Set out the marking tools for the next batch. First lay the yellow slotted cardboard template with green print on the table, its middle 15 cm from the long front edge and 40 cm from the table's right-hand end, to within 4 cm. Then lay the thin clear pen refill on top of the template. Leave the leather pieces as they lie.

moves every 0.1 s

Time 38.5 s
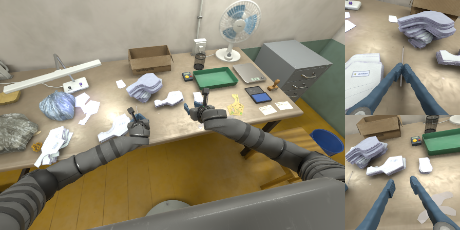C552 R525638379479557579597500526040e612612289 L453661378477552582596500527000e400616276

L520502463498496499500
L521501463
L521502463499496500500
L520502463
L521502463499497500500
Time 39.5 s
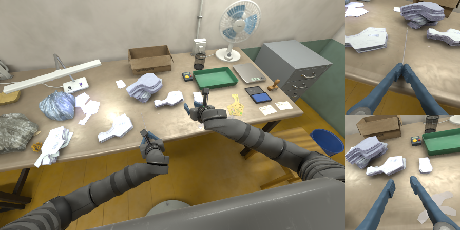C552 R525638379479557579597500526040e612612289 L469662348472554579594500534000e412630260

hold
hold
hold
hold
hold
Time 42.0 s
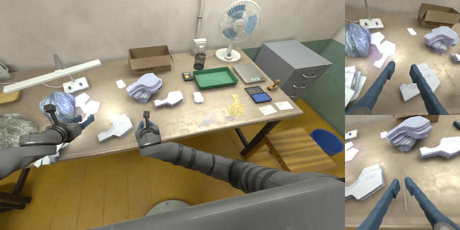C552 R465653360475558578595499531015e561631289 L400632354497557582600500504040e352575237

R499503500
hold
L500500500
R500501501
R499506507
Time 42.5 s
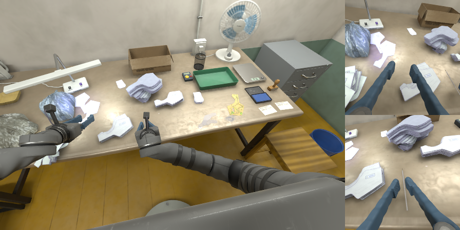C552 R465653360475558578595500531015e561631289 L401632354497557582600500503040e352574237

R497512513
R496516516
R497518514
R498516509
R499513505
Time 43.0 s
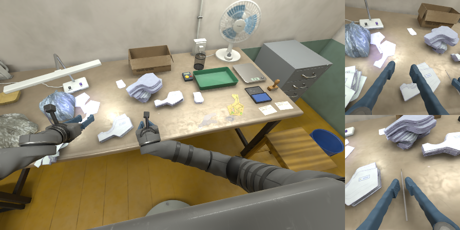C552 R464660366475558578595500531015e560630292 L400632354497557582600500504040e352574237

R500508502
hold
hold
R500502500500499500493
R500502500500499500493
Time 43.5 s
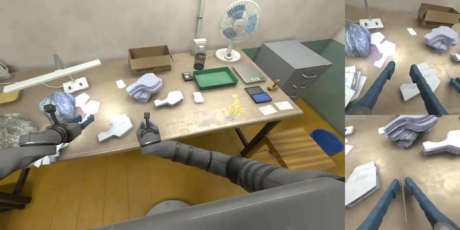C552 R463661366474558578595500532015e560629293 L400632354497557582600500504040e352574237

R500502500500500500493
R500503500
R500502500500500500494
R500503500
hold
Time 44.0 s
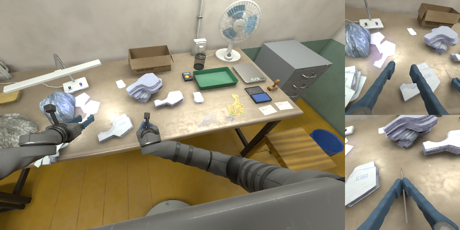C552 R463662366474557578595500532000e560629293 L400632354497557582600500504040e352574237

hold
R501503499
R507503492
R514503483
R520503474
R524503470
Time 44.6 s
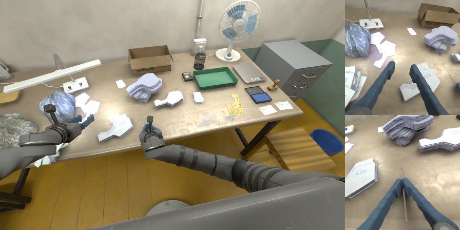C552 R468662361474557578595500532000e565631290 L400632354497557582600500503040e352574237

R525503469
R524503470
R521504474
R517504479
R512504486
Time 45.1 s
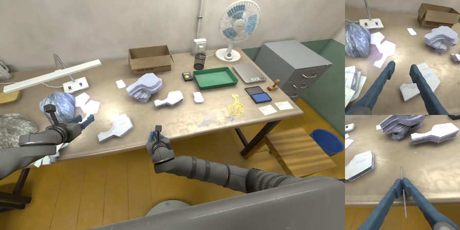C552 R476662350474557578595500532000e575633282 L400632354497557582600500503040e352574237

hold
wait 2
R501503499
R500500500500500500500
hold
hold
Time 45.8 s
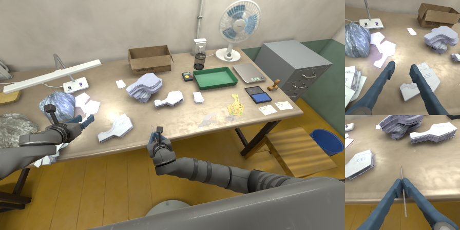C552 R478662349474557578595500532000e576633281 L400632354497557582600500504040e352574237

hold
R500500500500500500510
R500500500500500500509
hold
hold
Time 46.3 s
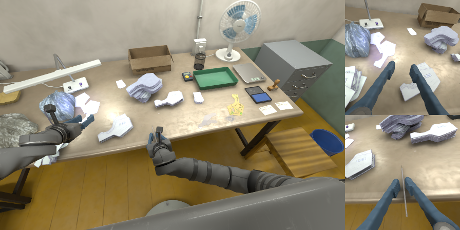C552 R477661348474557578595500532016e576633281 L400632354497557582600500504040e352574237

hold
hold
R501501500
R504500493
R507499484
R509500477
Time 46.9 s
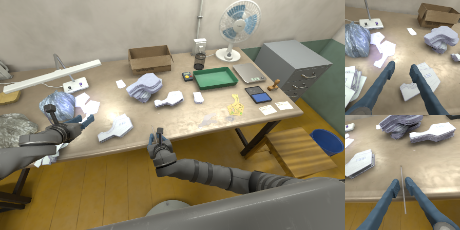C552 R479661346474557578595500532015e577633279 L400632354497557582600500504040e352574236

R509502476
R507506480
R504508486500501500500
R502507492
R501504497
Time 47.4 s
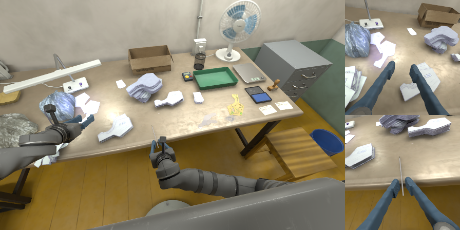C552 R481664338474557578595500531015e580634273 L400632354497557582600500504040e352574237

hold
R500501500499500500485
R500500500
hold
hold
